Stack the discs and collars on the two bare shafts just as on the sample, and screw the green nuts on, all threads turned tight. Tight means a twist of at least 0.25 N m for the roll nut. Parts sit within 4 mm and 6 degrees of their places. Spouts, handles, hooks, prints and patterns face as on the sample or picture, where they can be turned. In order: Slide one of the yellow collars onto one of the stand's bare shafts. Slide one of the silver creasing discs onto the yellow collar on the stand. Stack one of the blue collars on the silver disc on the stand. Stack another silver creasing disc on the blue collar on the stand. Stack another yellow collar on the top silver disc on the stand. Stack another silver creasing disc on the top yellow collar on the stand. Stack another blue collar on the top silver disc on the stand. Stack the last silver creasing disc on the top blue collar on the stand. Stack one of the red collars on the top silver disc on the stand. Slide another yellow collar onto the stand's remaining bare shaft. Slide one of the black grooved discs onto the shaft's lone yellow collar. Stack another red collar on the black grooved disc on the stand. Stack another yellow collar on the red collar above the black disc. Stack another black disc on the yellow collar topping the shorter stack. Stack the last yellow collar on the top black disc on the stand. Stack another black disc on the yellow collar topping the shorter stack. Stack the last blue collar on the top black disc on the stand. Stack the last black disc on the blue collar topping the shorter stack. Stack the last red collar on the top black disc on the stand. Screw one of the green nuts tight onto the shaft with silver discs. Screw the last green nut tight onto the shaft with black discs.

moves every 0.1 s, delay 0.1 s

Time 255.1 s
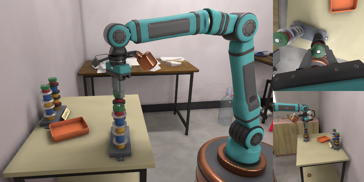C521 R484577438500600500445500583038

hold
hold
hold
R501499501500500500513
hold
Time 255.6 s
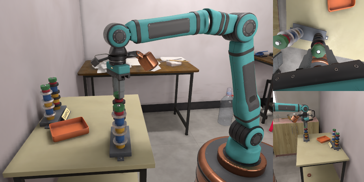C521 R484577438500600500448500586038

hold
hold
R501498501500491500500
R501498501500474500500
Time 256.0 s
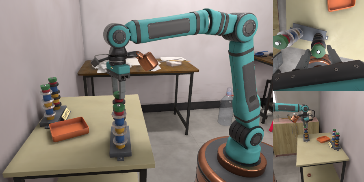C521 R484577438500600500448500586051

R501498501500456500500
R501499501500441500500
R501499501500433500500
R501499501500429500500
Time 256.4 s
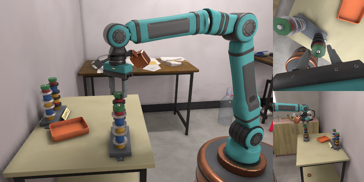C521 R484577439500600500414500551051

R501498501500427500500
R502498501500427501500
R502498501500427501500
R502499501500427501500
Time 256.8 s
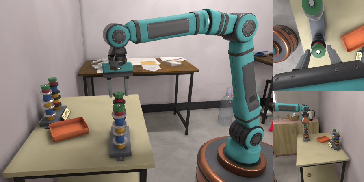C521 R484577439500600500404500471051

R501499501500427500500
R501499501500427500500
R501498501500427500500
R501498501499427500500
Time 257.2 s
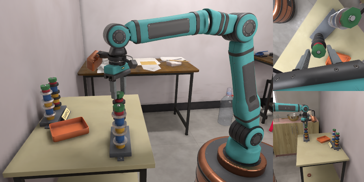C521 R484577439500600500457500410051

R501498501499428500500
R501499501499428500500
R501499501500428501500
R501498501500427501500
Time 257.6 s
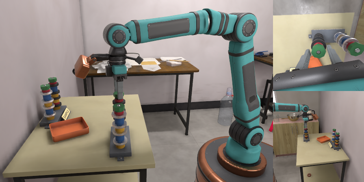C521 R484577438500600500537500407051

R501498501500427500500
R501498501500427500500
R500499501499427499500
R501499501499427500500
